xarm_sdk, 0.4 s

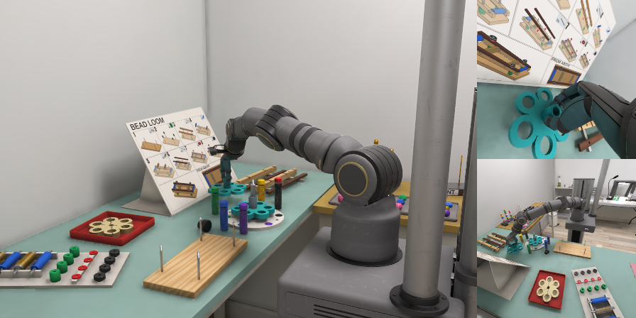R 582 -408 78, 1 0 -100, 65 -76 1, 18, tips 13 24 104, 18 55 105, 3 55 105. Base. Camera -102 894 501, 43 -87 -23, -90 -44 -1
arm.set_servo_cartesian([582.4, -408.5, 77.8, 179.7, -0.3, 40.3])
arm.set_gripper_position(194)
arm.move_thumb(12.8, 24.2, 103.9)
arm.move_index(17.9, 55.1, 105.0)
arm.move_middle(2.9, 55.3, 104.8)
base.move(0.0, 0.0, 0.0)

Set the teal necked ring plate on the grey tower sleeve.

arm.set_servo_cartesian([526.8, -367.9, 154.0, 180.0, -0.2, 35.2])
arm.set_gripper_position(35)
arm.move_thumb(14.2, 38.0, 99.6)
arm.move_index(17.0, 47.0, 103.0)
arm.move_middle(3.5, 51.4, 103.9)
base.move(0.1, 0.0, 0.0)
